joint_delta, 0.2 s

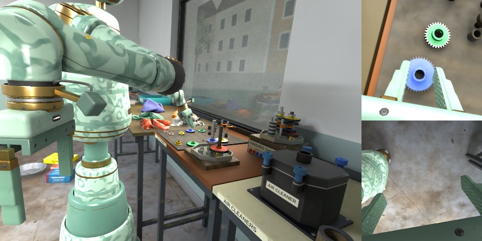R joints 70 14 97 117 67 123 6, 141 -580 165, 0 0 -100, 0 -100 0, 110. L joints 36 60 -63 108 49 -78 -80, 455 358 44, 46 19 -87, 38 -93 0, 35. Torso joints 442. Base. Camera 322 -858 338, 5 98 -21, 100 -4 6

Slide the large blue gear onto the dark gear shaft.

L497494498492492506500500 B500500500
